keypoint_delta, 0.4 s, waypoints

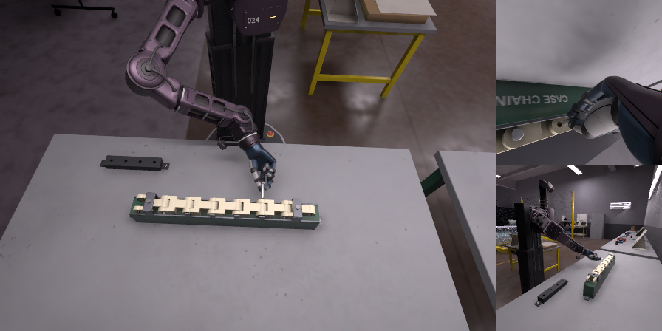R 55 665 335, 4 -1 -100, 71 70 2, 0, tips 12 33 104, 20 42 105, 5 48 105, -8 34 51, -18 34 46. Base. Camera 739, 2 86 52, 100 -3 0

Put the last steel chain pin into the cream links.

R497504492498490501505497501t499503499i500500500m500497499r500500500l500500500 B500500500
